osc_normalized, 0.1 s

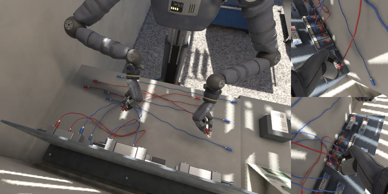R 494 -165 171, 62 -50 -61, 49 85 -21, 1, tips 15 35 125, 18 57 127, 7 45 63, -10 43 56, -22 42 51. L 496 217 120, 60 56 -57, -49 82 30, 2, tips 16 -35 124, 17 -58 126, 7 -45 62, -10 -43 56, -22 -42 51. Base. Camera 780 11 848, -46 -13 -88, -24 97 -1

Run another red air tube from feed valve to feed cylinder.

[0.074, 0.113, -0.042, -0.016, 0.018, 0.114, 1.00, 0.000, 0.000, 0.000, 0.000, 0.000, 0.000, 0.000, 0.000, 0.000, 0.000, 0.000, 0.000, 0.000, 0.000, 0.000, 0.070, 0.013, -0.015, 0.023, 0.021, -0.101, 1.00, 0.000, 0.000, 0.000, 0.000, 0.000, 0.000, 0.000, 0.000, 0.000, 0.000, 0.000, 0.000, 0.000, 0.000, 0.000, 0.000, 0.000, 0.000]
